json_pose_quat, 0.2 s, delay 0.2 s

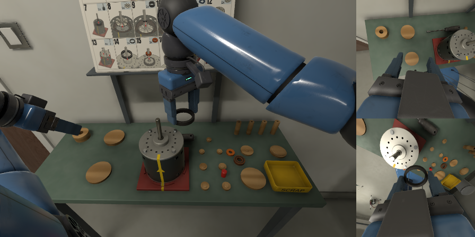R 456 124 1045, 0 0 -100, 58 -81 0, 62. L 454 445 1026, 53 -22 -82, -39 -92 0, 66. Base. Camera 105 140 1314, 77 -1 -64, -5 -100 -5
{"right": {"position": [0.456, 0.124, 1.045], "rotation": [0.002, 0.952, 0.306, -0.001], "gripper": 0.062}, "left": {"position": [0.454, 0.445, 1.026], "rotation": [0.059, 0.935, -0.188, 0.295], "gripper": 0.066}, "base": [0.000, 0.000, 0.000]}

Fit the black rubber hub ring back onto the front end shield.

{"right": {"position": [0.470, 0.190, 1.054], "rotation": [0.000, 0.964, 0.266, -0.001], "gripper": 0.052}, "left": {"position": [0.454, 0.446, 1.026]}}
